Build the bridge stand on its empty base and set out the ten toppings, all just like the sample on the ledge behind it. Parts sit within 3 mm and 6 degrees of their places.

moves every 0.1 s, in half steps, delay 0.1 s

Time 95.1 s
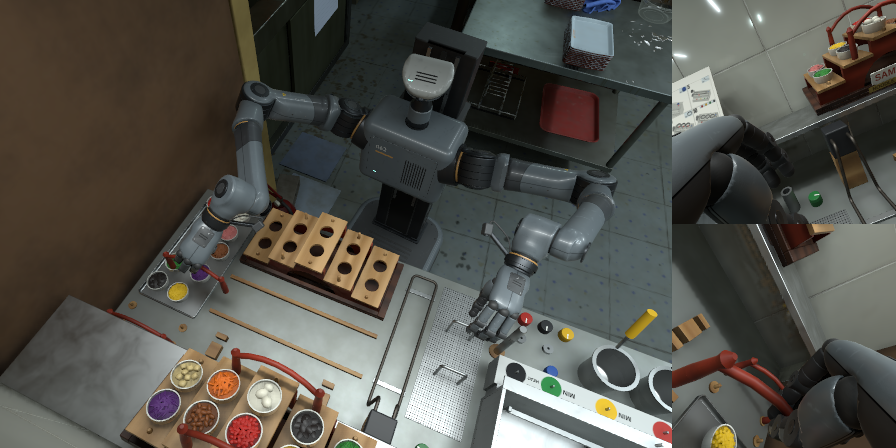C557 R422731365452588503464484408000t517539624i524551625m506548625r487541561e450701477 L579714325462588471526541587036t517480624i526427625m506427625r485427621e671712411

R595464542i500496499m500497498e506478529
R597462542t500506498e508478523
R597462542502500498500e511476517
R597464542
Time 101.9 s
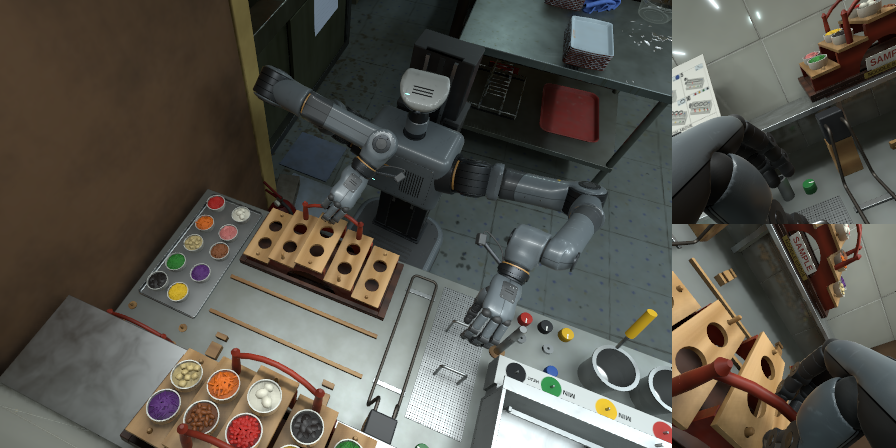C557 R505729401457590505456483412022t517527624i525565626m506565624r487540565e464690478 L579725325462588471526541587036t517480624i526427625m506427625r485427621e671723410

hold
hold
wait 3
R506488500
R516466499e516484499
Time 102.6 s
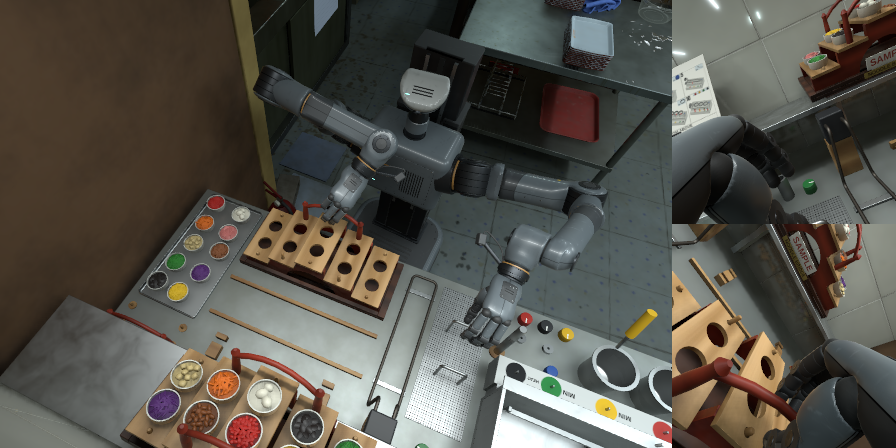C557 R505729401457590505456484412022t517528624i525566625m506566624r487540566e464690478 L579725325462588471526541587036t517480624i526427625m506427625r485427621e671723410

R520440498e522478500
R516418499e526474504
R487432489498500500500e516478519
R442476469496498504500e490502525
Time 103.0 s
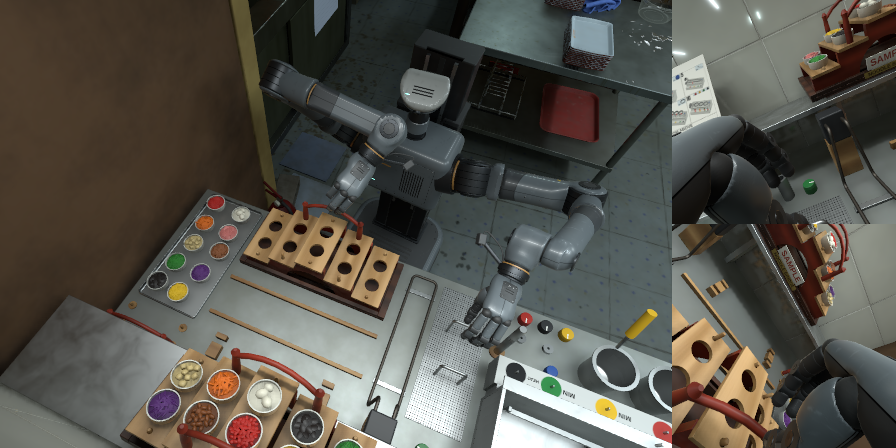C557 R508715401457590504456483412022t517528624i525566625m506566624r487540566e468686479 L579724325462588471526541587036t517480624i526427625m506427625r485427621e671723410

R409512456494496505500e466526521
R398528451494496505500e458538517
R400530452492496505500
R402530452491496507500
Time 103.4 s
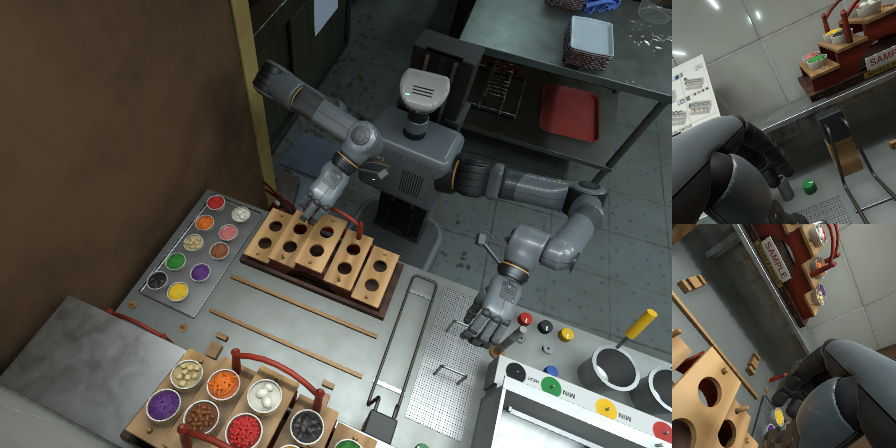C557 R489717391454589500459478412022t517528624i525566625m506566624r487540566e464689483 L579725325462588471526541587036t517480624i526427625m506427625r485427621e672723410

R402528452491496507500
R400530452492498505500
R400532452492498505500
R402530452491496507500
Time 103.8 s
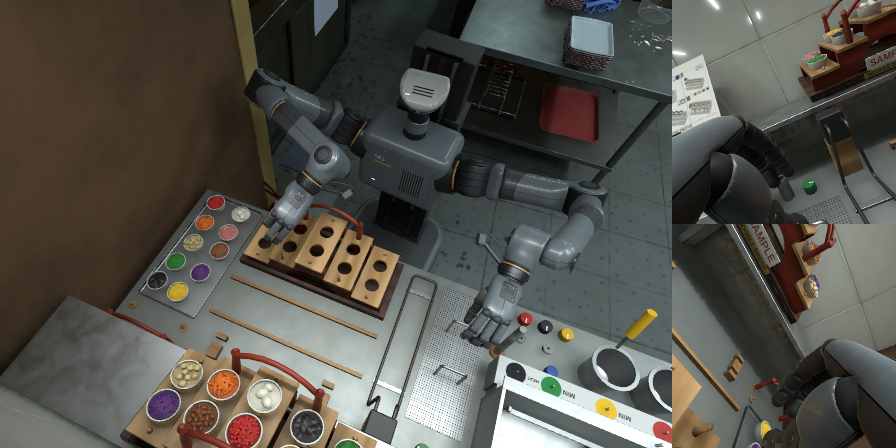C557 R465724379450586493462471412022t517528624i525566625m506566624r487540566e455700484 L579724325462588471526541587036t517480624i526427625m506427625r485427621e671723410

R402530452491496507500
R400530452491496507500
R400528452492496505500e486524495
R400528452492496505500e489522489
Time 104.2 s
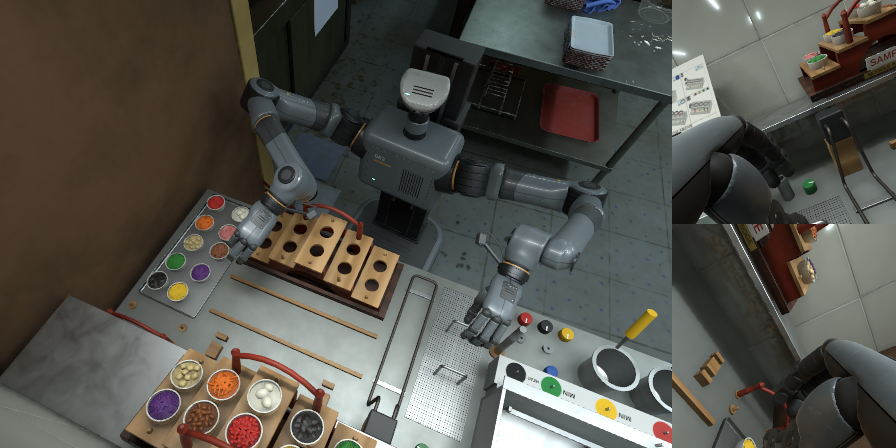C557 R446729370446583489465465413022t517528624i525566625m506566624r487540566e452705484 L579724325462588471526541587036t517480624i526427625m506427625r485427621e672723410

R402528452491496507500e489526483
R402530452491496507500e492526477
R402530450491496507500
R402528450492496505500
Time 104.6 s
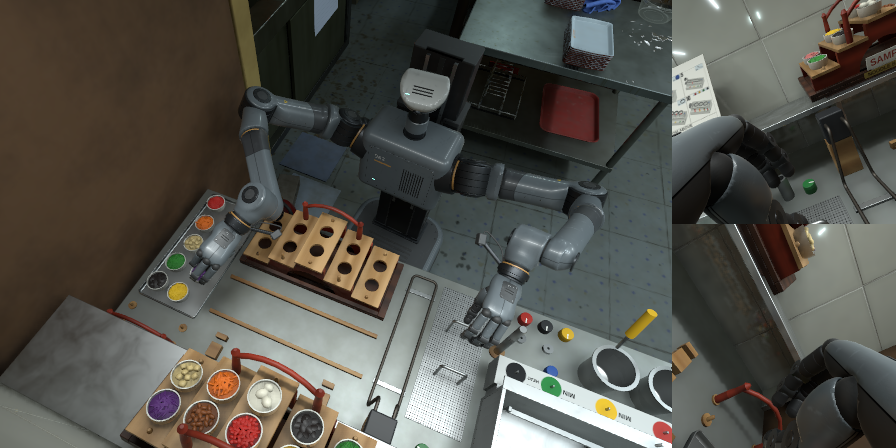C557 R424735359443580483469460414022t517528624i525566625m506566624r487540566e450710480 L579725325462588471526541587036t517480624i526427625m506427625r485427621e672723410

R402528452492496505500
R400528452491494507500
R402530450491494507500e504534448
R408528450492496505500
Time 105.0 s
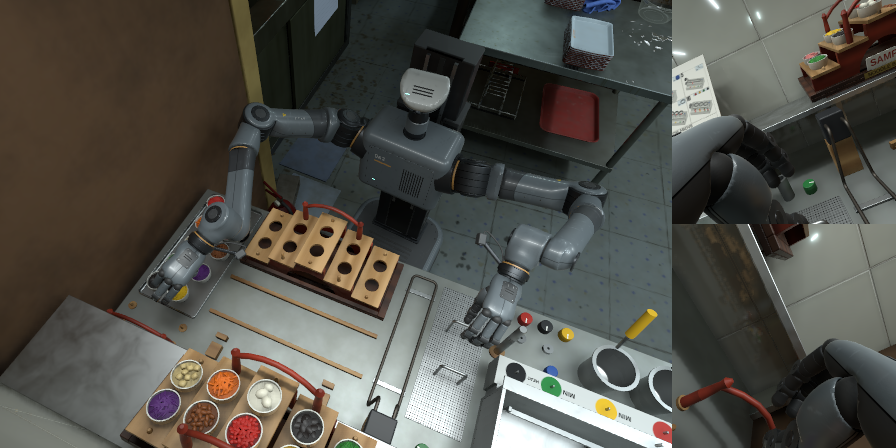C557 R402741348440577478473454415022t517528624i525566625m506566624r487540566e449717471 L579724325462588470526541587036t517480624i526427625m506427625r485427621e672723410

R428526452494498505500
R456528454
R479520466
R493510483
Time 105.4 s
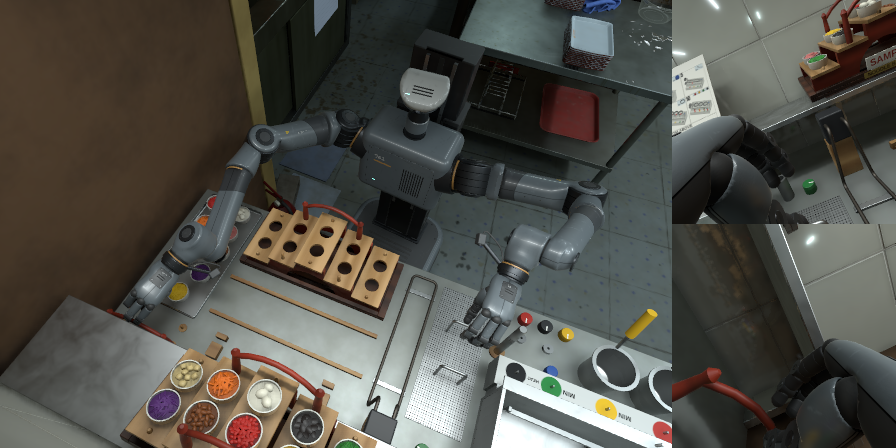C557 R389747338438575475476452416022t517528624i525566625m506566624r487540566e453724458 L579725325462588470526541587036t517480624i526427625m506427625r485427621e672723410

hold
R500498500498500500500
hold
R494508498t500506500i499494500m500496501
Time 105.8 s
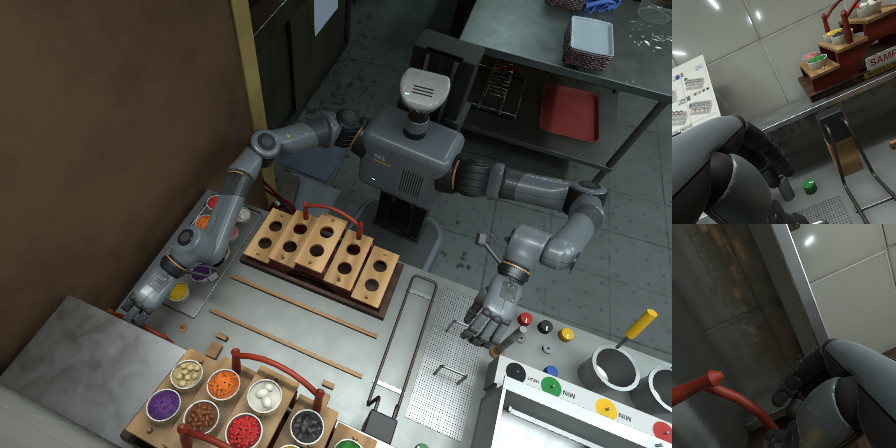C557 R388747337438574474476451416022t517528624i525566625m506566624r487540566e454726455 L579724325462588471526541587036t517480624i526427625m506427625r485427621e672723410

R483522493498498500500
R477530490t500506500i499493500m500495500
R479530488t500505500i499493500m500494500
R485520493t500505500i499493500m500494500
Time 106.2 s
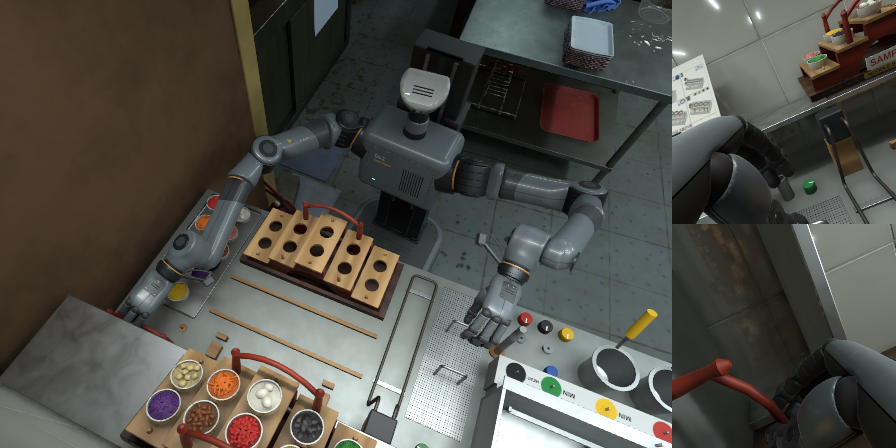C557 R385752336439574473476450417010t517534624i525559625m506561625r487540566e455729452 L579725325462588471526541587036t517480624i526427625m506427625r485427621e672723410

Rt500505500i499493499m500494500
Rt500505500m500494499
R500498500m500497499
Rt501504498i500497499m500497499r500500499
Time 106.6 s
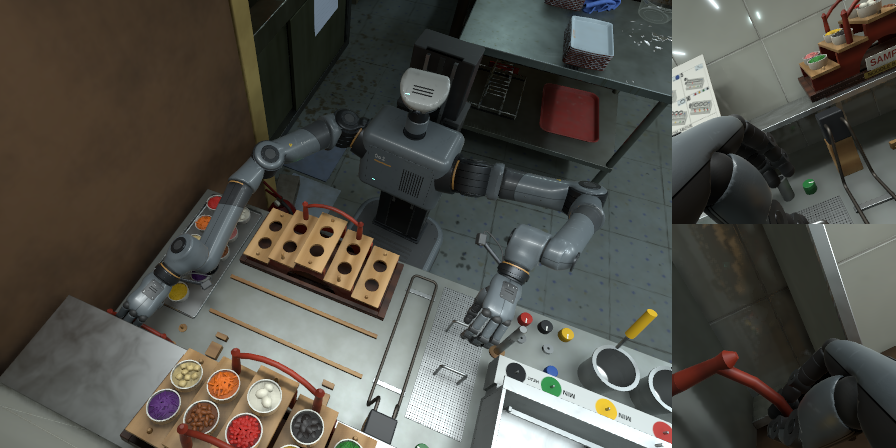C557 R383753335438574473476450417000t517539624i524552625m506553625r487540566e457732450 L579724325462588471526541587036t517480624i526427625m506427625r485427621e672723410

Rt501506498i500495499m500498499r500500497
Rt501504498
Ri500496499r500500497
R500496500r500501498
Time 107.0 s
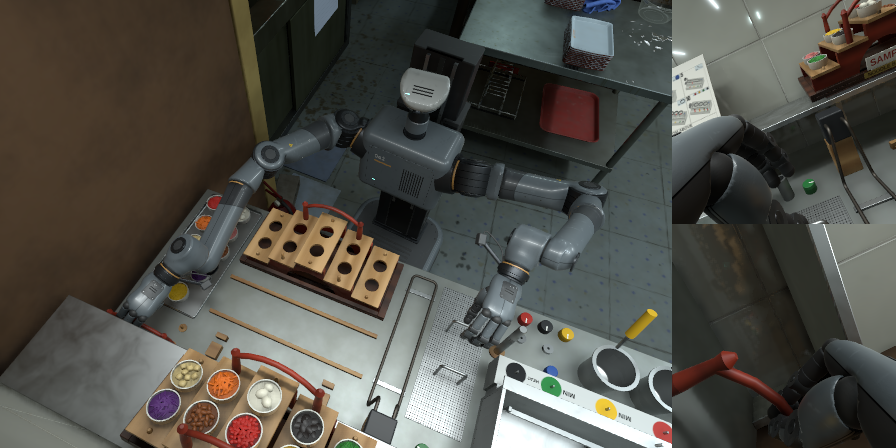C557 R383753335438574473476450417000t517540623i524551625m506552624r487540564e457732449 L579725325462588471526541587036t517480624i526427625m506427625r485427621e672723410

R500490500r500501498
R500484502498500500500
R502480502
R502480504496500502500
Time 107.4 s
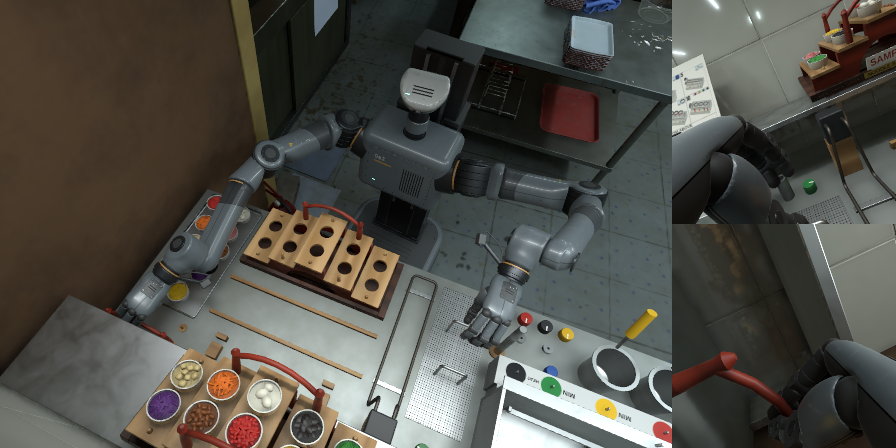C557 R383751335439574473476449417000t517539623i524551625m506552624r487541561e457731450 L579725325462588471526541587036t517480624i526427625m506427625r485427621e672723410

R503482506494500503500
R501486508492500503500
R503486508490500503500
R505488508e488496521
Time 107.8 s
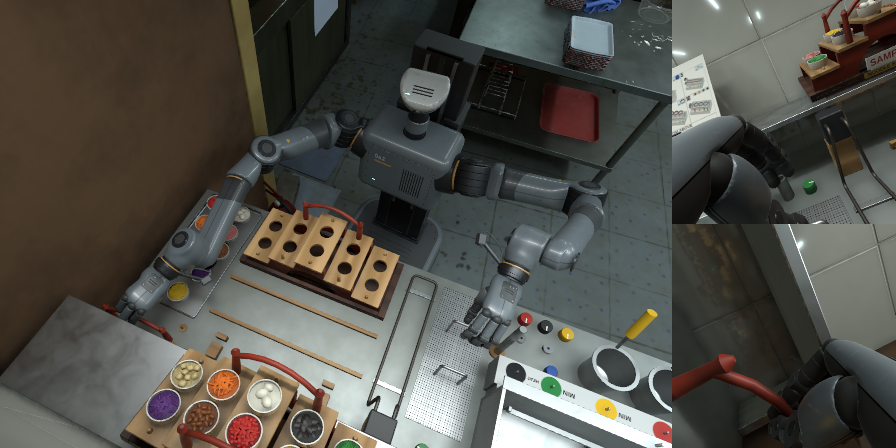C557 R384747336437571468478444420000t517539623i524551625m506552624r487541561e454730454 L579725325462588471526541587036t517480624i526427625m506427625r485427621e672723410

R505490512498500502500e490488521
R505490510e493488515
hold
hold
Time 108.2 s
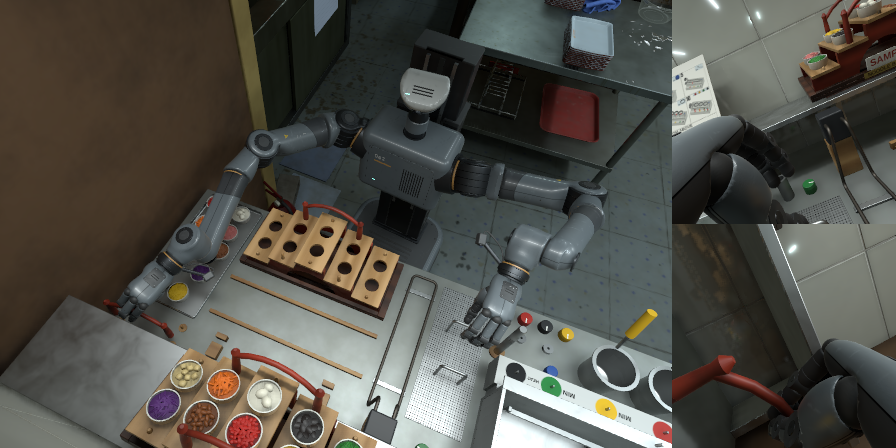C557 R385745338436570467478443421000t517540623i524551625m506552624r487541561e452729457 L579724325462588471526541587036t517480624i526427625m506427625r485427621e672723410

hold
R512492523
R528480546
R556468549
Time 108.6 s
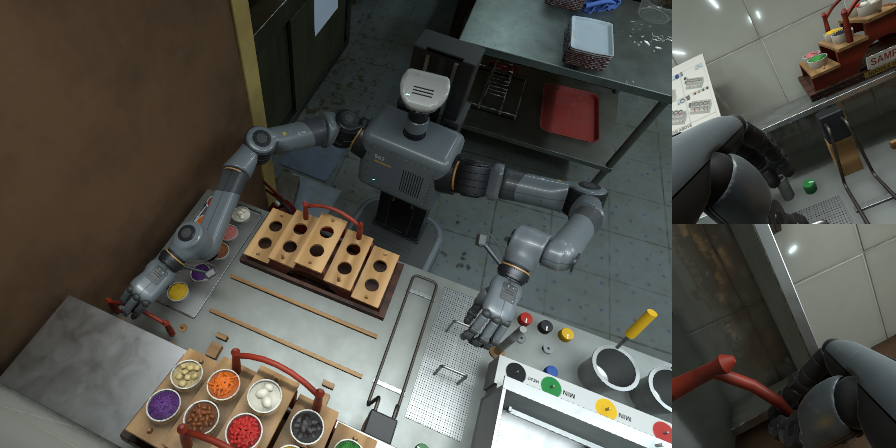C557 R387743343436570468478443421000t517540623i524551625m506552624r487541561e449726464 L579725324462588471526541588036t517480624i526427625m506427625r485427621e672723410

R583462537500500498500t501505499r500500499
R600462526502502498500e496462544
R604460523e503460532
R604462523502502498500r500500499e506464525
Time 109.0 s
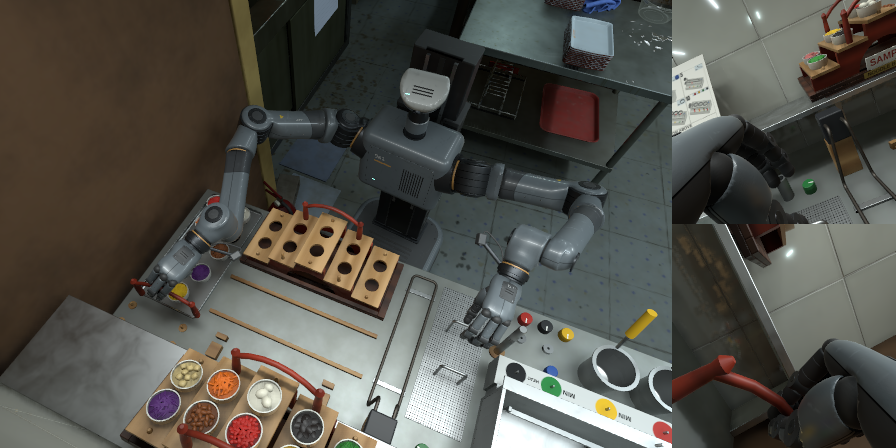C557 R404736349436570468477443421000t517540623i524551625m506552624r487541561e447721473 L579725325462588471526541587036t517480624i526427625m506427625r485427621e671723410

R603462522
R603460522502502498500
R604460523502502498500i500496499
R602460524502502498500
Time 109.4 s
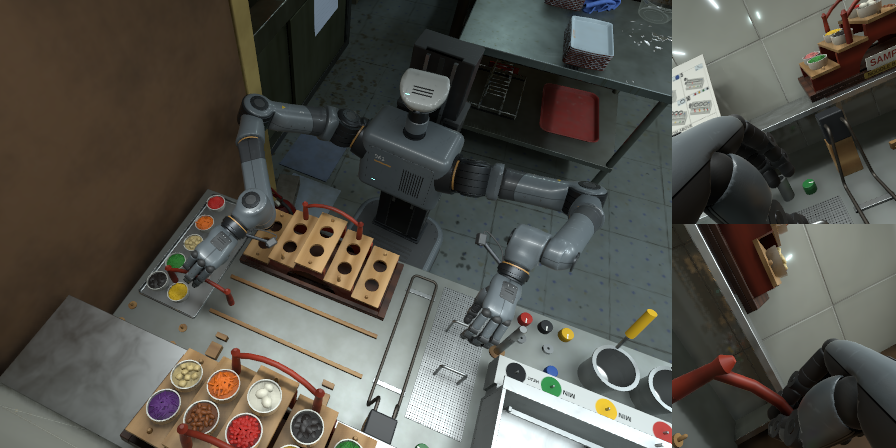C557 R426728354436570469476443421000t517540623i524551625m506552624r487541560e448714478 L579724325462588471526541587036t517480624i526427625m506427625r485427621e671723410

R604460525502502498500e514468497
R604460523502502498500m500499500e519466492
R604460523502502498500e519468490
R603460522502502498500e521468484
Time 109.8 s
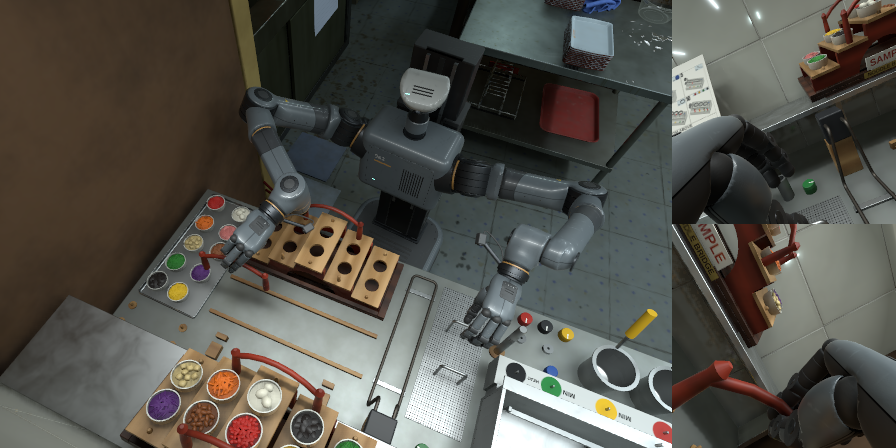C557 R449719359437571470474444421000t516540624i524551625m506551624r487541560e451708478 L579725325462588471526541587036t517480624i526427625m506427625r485427621e671723410

R604458523502502498500t501506498e526466478
R602460524e528466476
R604458525502502498500e532464475
R602458524e537464471
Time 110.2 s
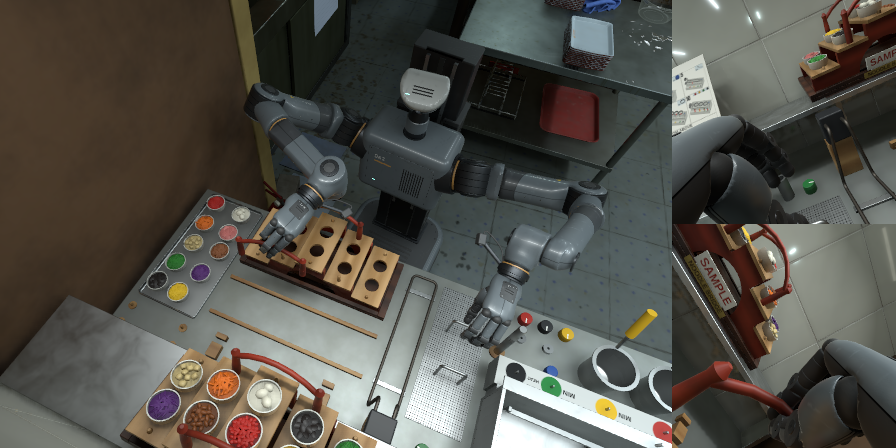C557 R471710364437572471473445421000t516540623i524551625m506551624r487541560e456701474 L579724325462588471526541587036t517480624i526427625m506427625r485427621e671723410

R597466522e539468471
R571506516500502500500e524484476
R539550509e507502483
R514572503e495514488
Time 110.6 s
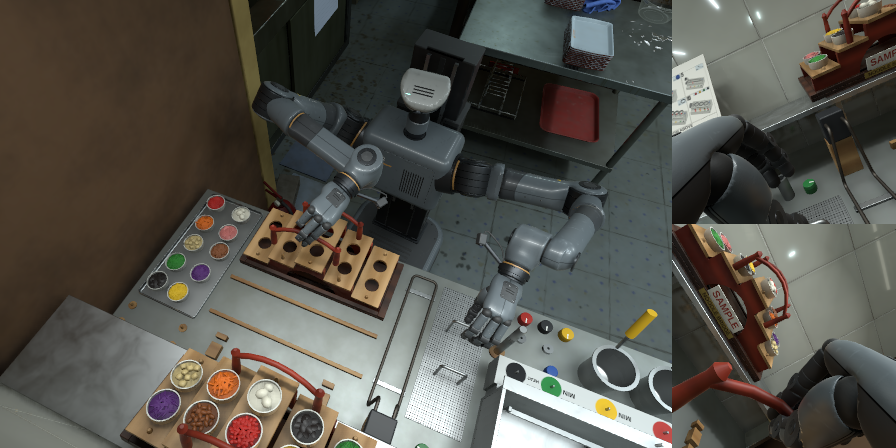C557 R489708368437572472472445422000t516540623i524551625m506551624r487541560e463695469 L580724325462588471526541587036t517480624i526427625m506427625r485427621e671723410

R502568500e489518491
R500542500500500498500e493512493
hold
hold
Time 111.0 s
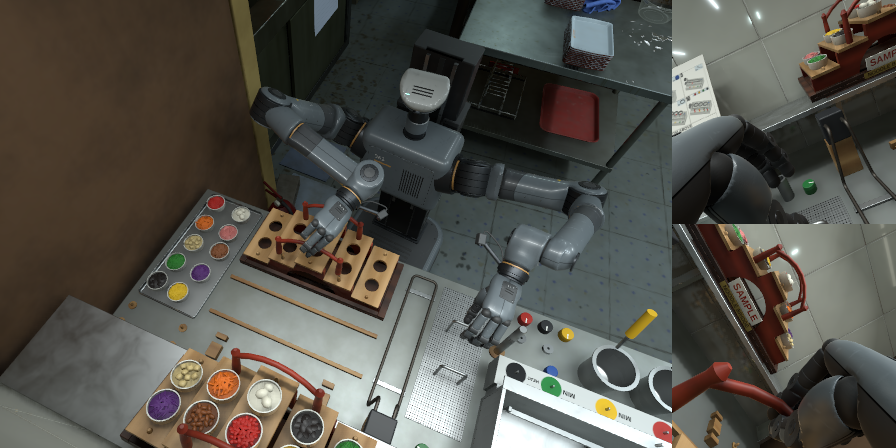C557 R490719368437573472471445422000t516540623i524551625m506551624r487541560e462698466 L579724325462588471526541587036t517480624i526427625m506427625r485427621e671723410

hold
R498502500498506496500
R498506502495512492500
R500508500497510492500
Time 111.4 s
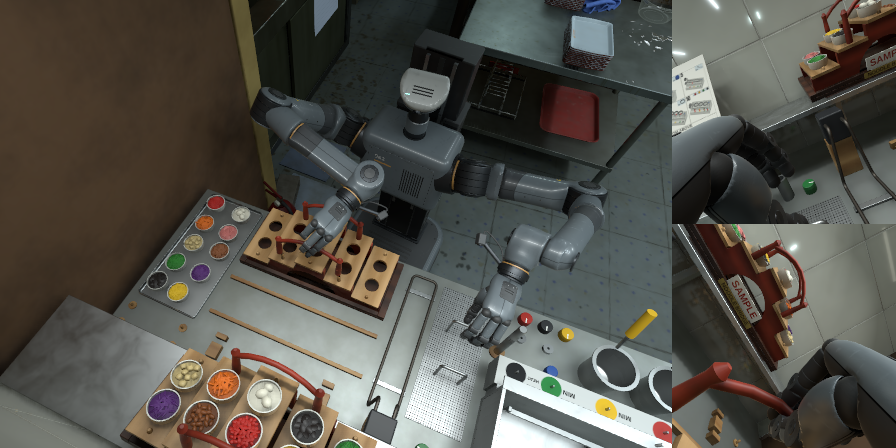C557 R490720368438574473468445423000t516540623i524551625m506551624r487541560e462698466 L579724325462588471526541587036t517480624i526427625m506427625r485427621e672723410

R502508500
R500508500
R500510502
R500512502
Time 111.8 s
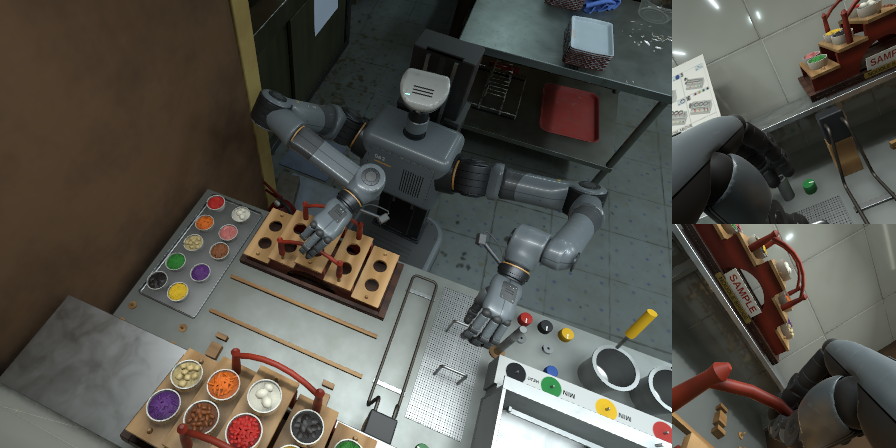C557 R490722368439575474464445425000t516540623i524551625m506551624r487541560e462699464 L579725325462588471526541587036t517480624i526427625m506427625r485427621e672723410

R500512500
hold
hold
hold
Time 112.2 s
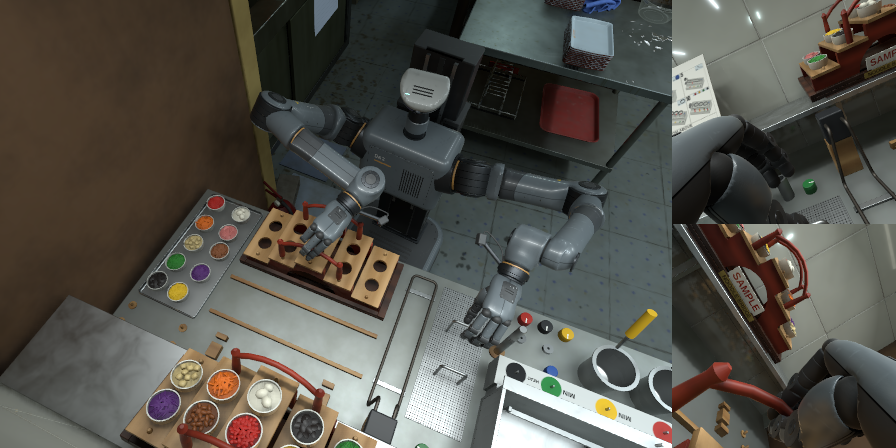C557 R490724368439575474464445425000t516540623i524551625m506551624r487541560e462700464 L579725325462588471526541587036t517480624i526427625m506427625r485427621e672723410

R500508500498500500500i500495498
R500516500
R500518502
R500514502t502505499i500496499
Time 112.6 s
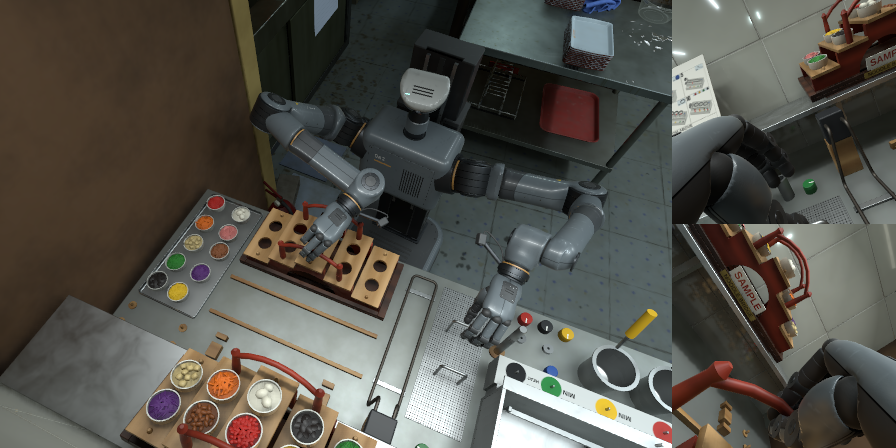C557 R490726368439575473464444425000t516540623i524550625m506551624r487541560e462700464 L579725325462588471526541587036t517480624i526427625m506427625r485427621e672723410

R500512500
R500508500
R500504500
hold
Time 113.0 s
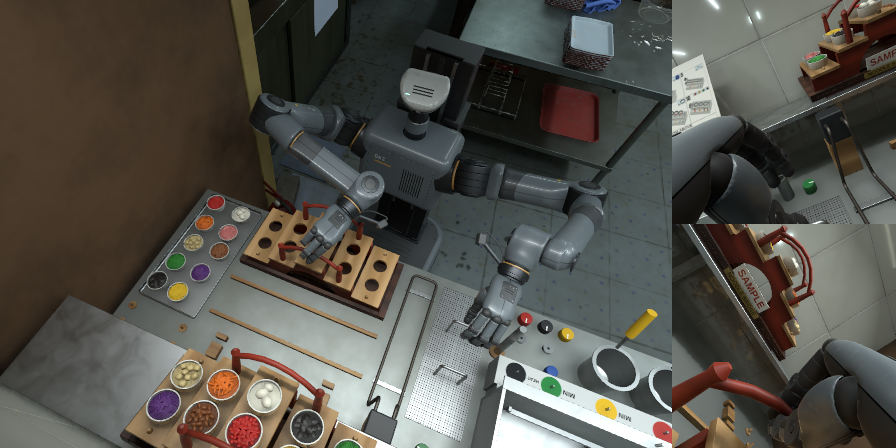C557 R490728369439575473464444425000t517540624i524551625m506551624r487541560e461701463 L579724325462588471526541587036t517480624i526427625m506427625r485427621e672723410

hold
Rt501503499i500498499
Rt500499500i500499500
Ri500501500m500501500
Rt500498500i500502500m500502500
Rt500498500i500503500m500503500
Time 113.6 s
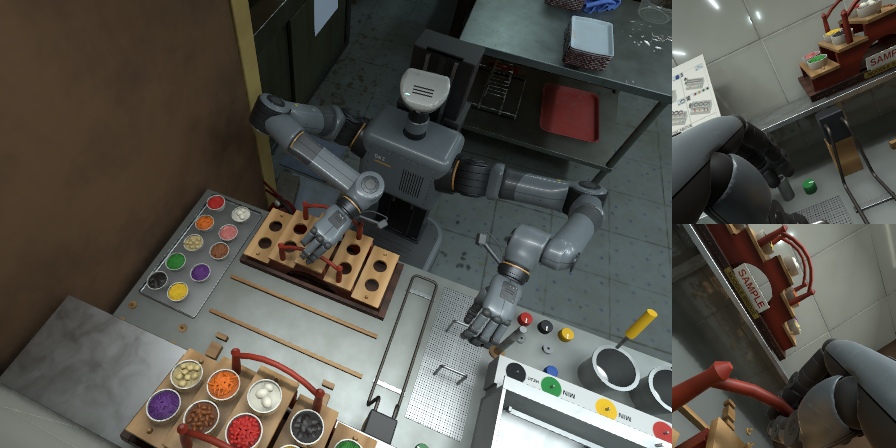C557 R490728369439575473464444425000t516538624i524551625m506551624r487541560e461701463 L579725325462588471526541587036t517480624i526427625m506427625r485427621e672723410

Rt500493500i501513501m500508500r500499503
Rt500488500i501516501m500513501r500499505
Ri501512500m500512501r500499505
Rt500494500r500500504
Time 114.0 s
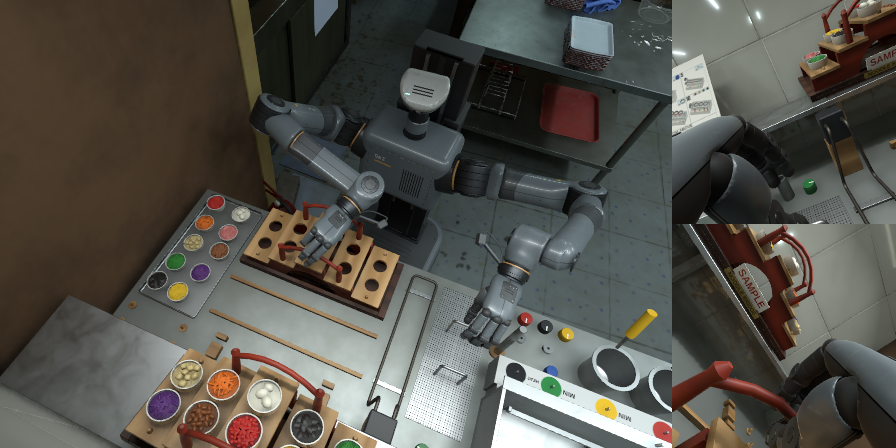C557 R490728369439575473464444425017t516530624i525565626m506562624r487540563e461701463 L579725325462588471526541587036t517480624i526427625m506427625r485427621e672723410

Ri500501499
hold
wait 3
R508492505
R519476510498500500500e512484501
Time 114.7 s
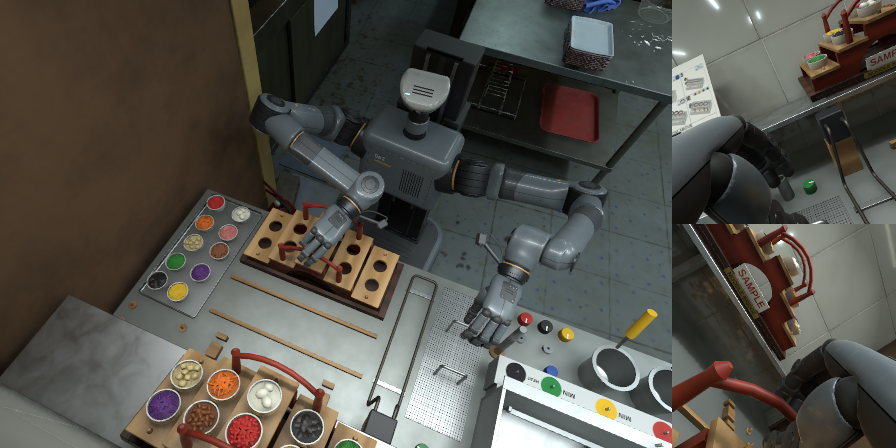C557 R490728369439575473464444425024t516526624i525567625m506567625r487540566e461701463 L579725325462588471526541587036t517480624i526427625m506427625r485427621e672723410

R523460514e514478505
R515450515e509480511
R485446513e498488524
R445446512e482498543
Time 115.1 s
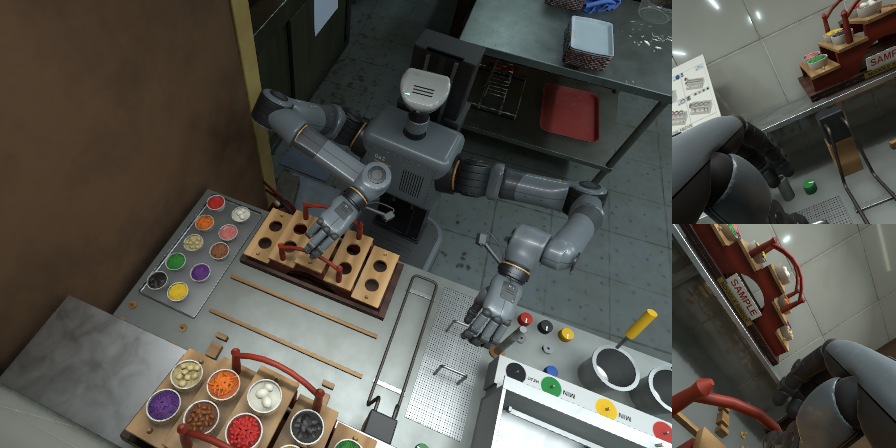C557 R494719371439575473464444426024t516526624i525567625m506567625r487540566e463697466 L579724325462588471526541587036t517480624i526427625m506427625r485427621e672723410

R427450510e476504550
R433460511
R455474506
hold
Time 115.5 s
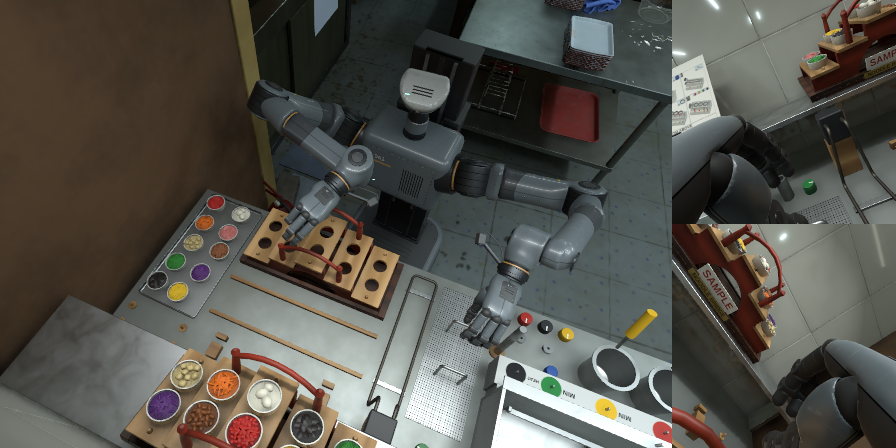C557 R481710373440575473464444426025t516526624i525567625m506567625r487540566e459698474 L579724325462588471526541587036t517480624i526427625m506427625r485427621e671723410

R496498500
hold
hold
Rt500499500i500502500m500500499
Rt500491501i501511502m500492494
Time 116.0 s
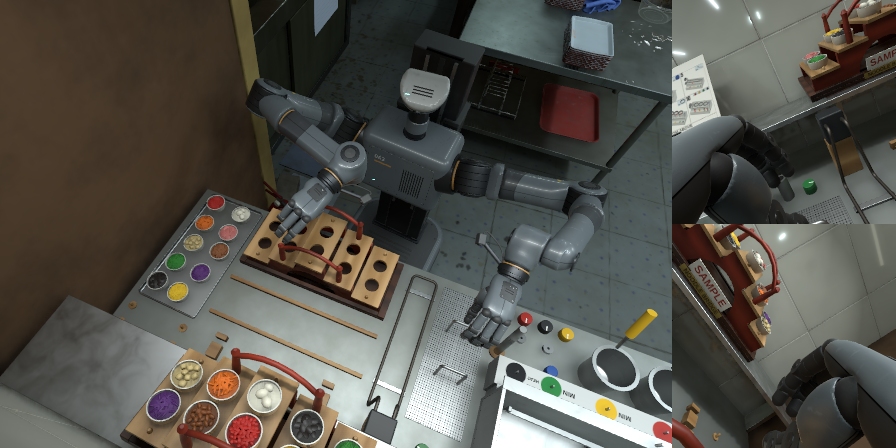C557 R478709374440575473464444426025t516526624i525567625m506567625r487540566e458698475 L579724325462588471526541587036t517480624i526427625m506427625r485427621e671723410

Rt500477501i502525502m500479477
Rt501468499i503531499m500478462
Rt501470497i503526497m500487461
Rm500496477
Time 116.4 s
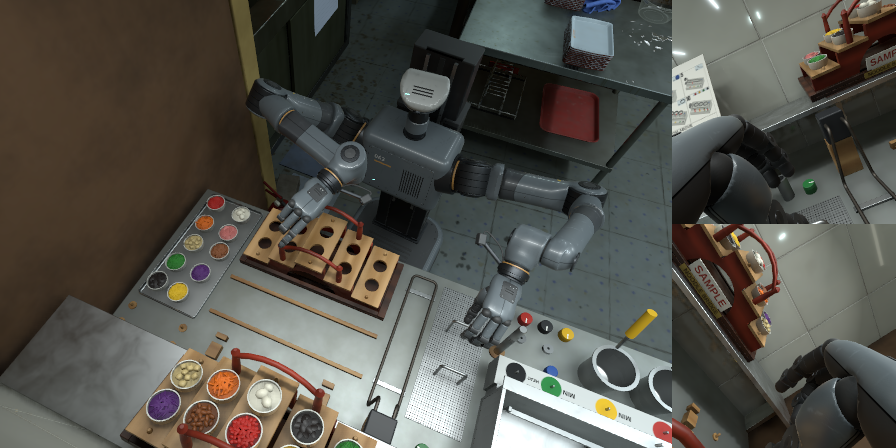C557 R478709374439575473464444426046t516506625i528591627m506546601r487540566e458698475 L579725325462588471526541587036t517480624i526427625m506427625r485427621e671723410

Rm500499491
Rm500500495
Rm500501496
hold
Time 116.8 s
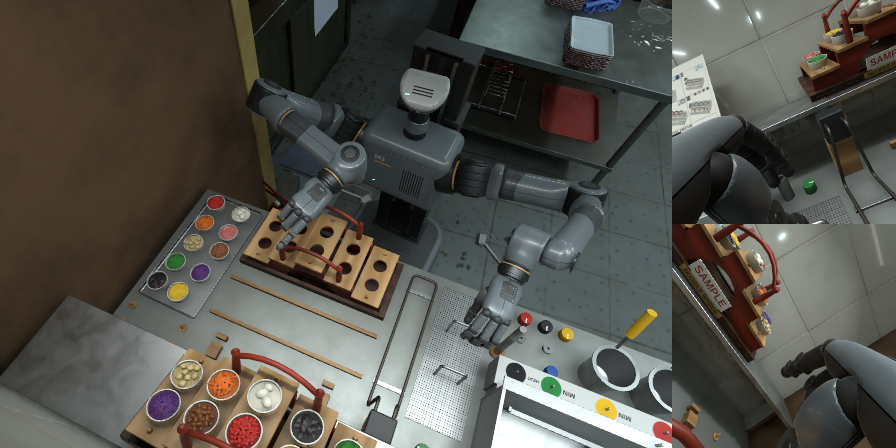C557 R478709373439575473464444426070t517488622i529605624m506543577r487540566e458698475 L579725325462588471526541587036t517480624i526427625m506427625r485427621e671723410

hold
hold
R485514511506492498500t500511501i500495501
R468530523512484499500t500517502i499490501
R451542534514478497500t500516501i499489501
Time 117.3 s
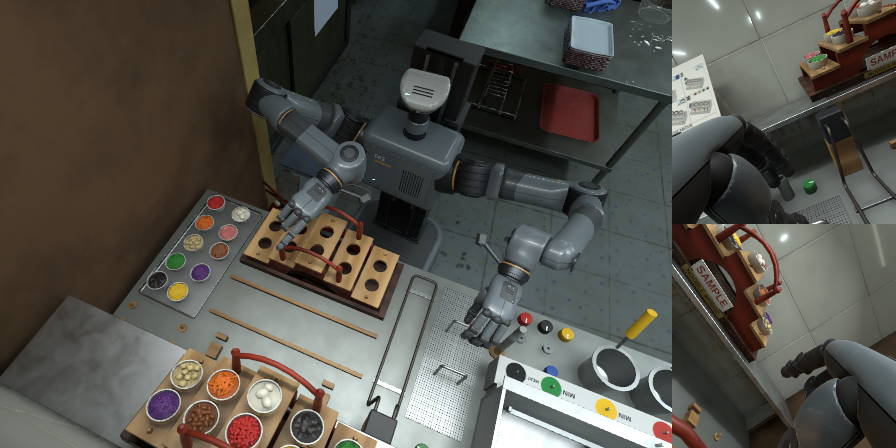C557 R477710374440575473466445424068t517490622i529604624m506544575r487540566e457699477 L580725324462588471526541587036t517480624i526427625m506427625r485427621e671723410

R443550539516474495500t500512500i499488500
R440554541518472495500t500505500i499489500
R440552541518472495500t500504500i500497500
R440552541518472495500t501518499i499485500m500500498r500500499
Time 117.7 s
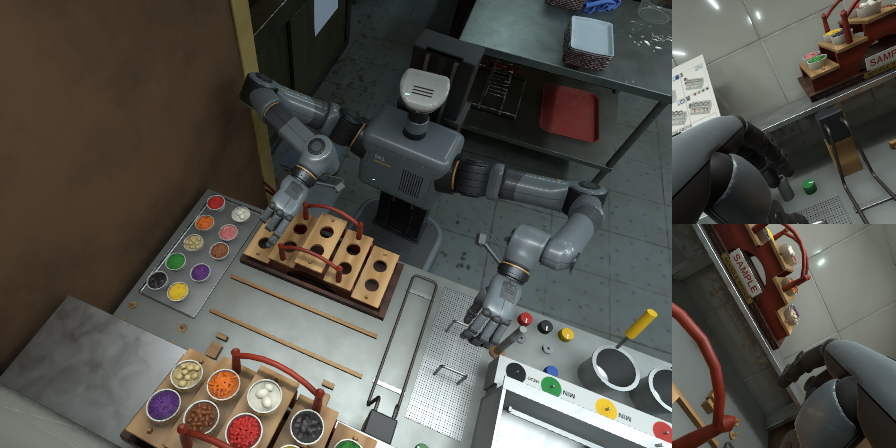C557 R464722383448581472482458411042t517507624i527587625m506544575r487540566e449710500 L579724325462588471526541587036t517480624i526427625m506427625r485427621e671723410

R440552541518472495500t500501500i500499500m500500501r500500501
R441550539518472497500t500512499i499486499m500500499r500500499
R441552539518472497500t499492500i500504499m500500501r500500501
R441552539520472496500i500504500
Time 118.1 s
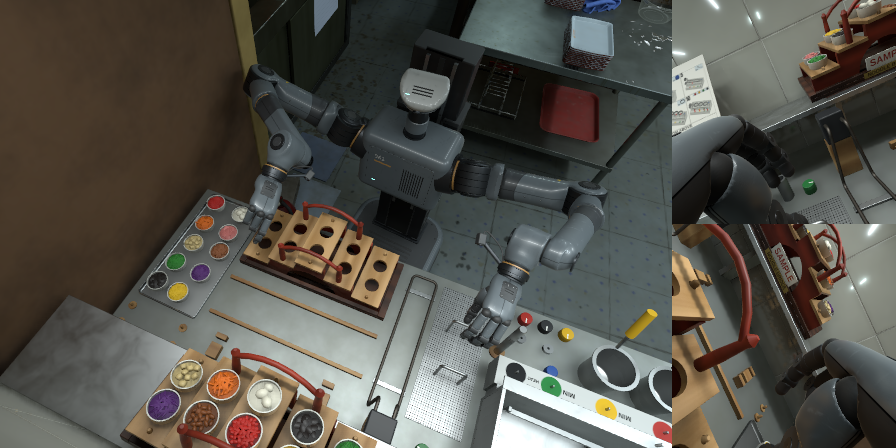C557 R453732391455585473499469405031t517515623i527580625m506544575r487540566e449715513 L579724325462588471526541587036t517480624i526427625m506427625r485427621e671723410

R440552541520472496500
R440552541518472495500t500496500
R441552539518472495500
R441554539518472497500
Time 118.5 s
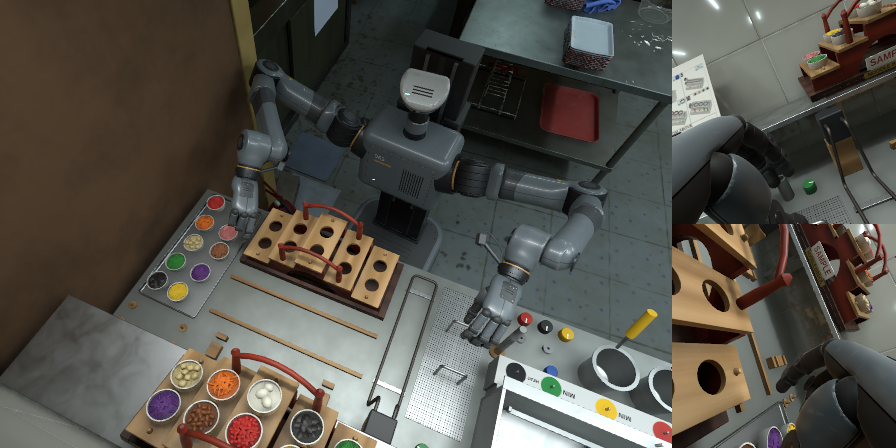C557 R440744400463590477519483403038t517509623i527584625m506544575r487540567e452718523 L579724325462588471526541587036t517480624i526427625m506427625r485427621e671723410

R445554538518472497500
R458552529514478497500
R472548518510486499500
R487530509506494500500
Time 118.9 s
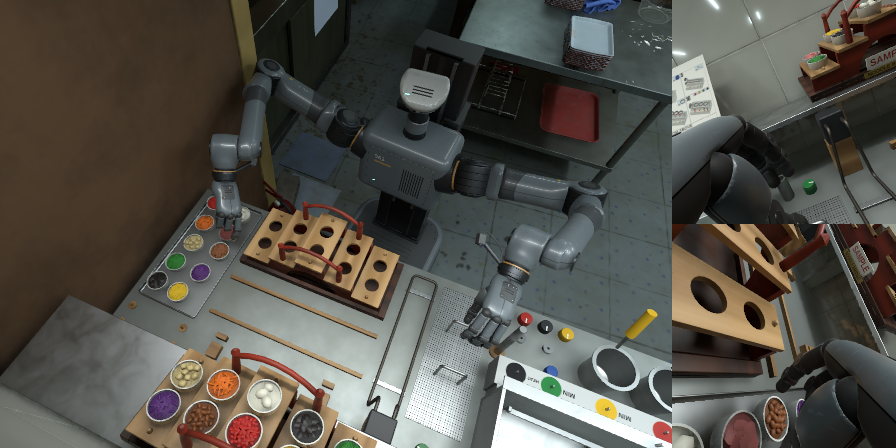C557 R429756408469593481537493407039t517509623i527584625m506544575r487540567e453719525 L579724325462588471526541587036t517480624i526427625m506427625r485427621e671723410

R496510504
hold
hold
R500518500502500500500t500504500i500498500
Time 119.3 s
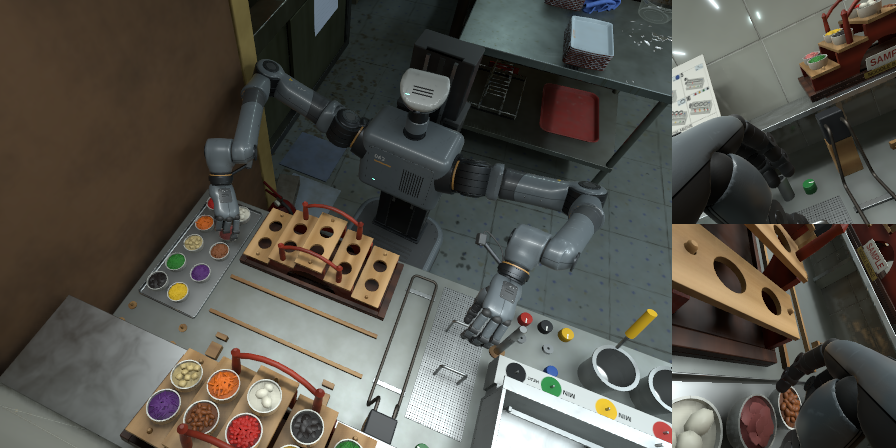C557 R427760409470594483539496408039t517509623i527584625m506544575r487540567e452719525 L579724325462588471526541587036t517480624i526427625m506427625r485427621e671723410

R498534502t500506500i500496500
R498532502
R498520500i500496500
R500510500t501500500i500498500
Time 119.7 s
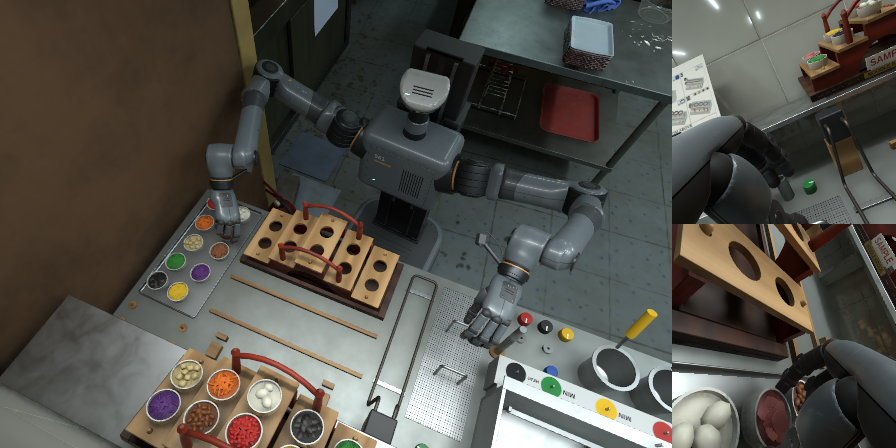C557 R427765410470594484540497408033t517513623i527581625m506544575r487540567e452720525 L579724325462588471526541587036t517480624i526427625m506427625r485427621e671723410

Rt501504500i500494499m500500498r500500498
R502494500t501505500m500500497r500500497
R500484500t500507499i499493499
R500462500m500500497r500500497
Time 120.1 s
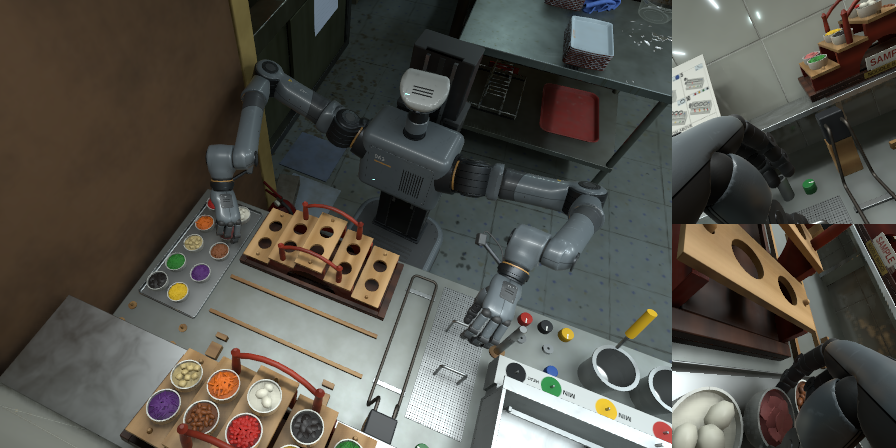C557 R427766409470594484540497408033t517513624i526579625m506544573r487541565e452720525 L579725325462588471526541587036t517480624i526427625m506427625r485427621e671723410

R500450500t501507500m500500497r500500497
R500464500t501507500m500500497r500500497
Rm500500497r500500497
hold
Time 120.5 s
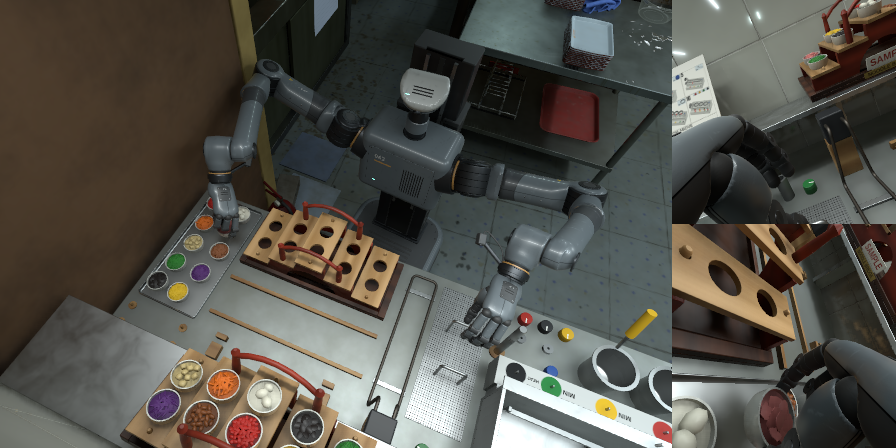C557 R427758409470594484540497408032t516513624i526579625m506544568r487541560e452719524 L579725325462588471526541587036t517480624i526427625m506427625r485427621e671723410

Rm500500497r500501498
R504496500
R517478493500502500500
R533456485500504500500
R552436476500506500500
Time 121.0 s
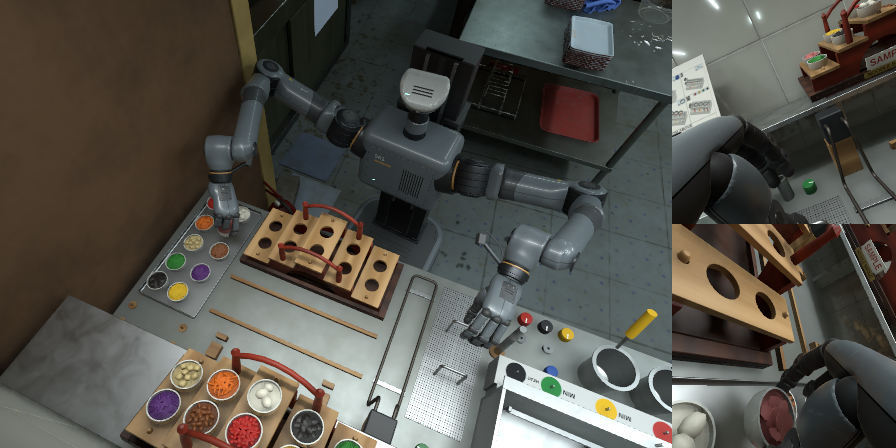C557 R428756409470594484539497408032t516513624i526579625m506544566r487541559e452719524 L579724325462588471526541587036t517480624i526427625m506427625r485427621e671723410

R565428471500510500500
R571426468500512500500
R575428466500510500500
R575430466500510500500
